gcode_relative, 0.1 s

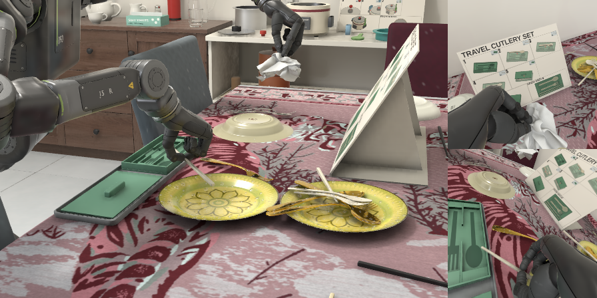R 367 -188 793, -10 15 -98, 85 53 0, 0, tips 18 37 106, 19 53 108, 7 44 64, -10 42 57, -22 41 52. L 579 153 954, -13 -40 -91, -95 31 0, 0, tips 15 -41 125, 24 -50 126, 3 -46 125, -10 -43 56, -22 -42 51. Base. Camera 479 -1302 1197, -3 95 -32, 100 3 -1

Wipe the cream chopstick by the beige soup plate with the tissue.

G4 P0
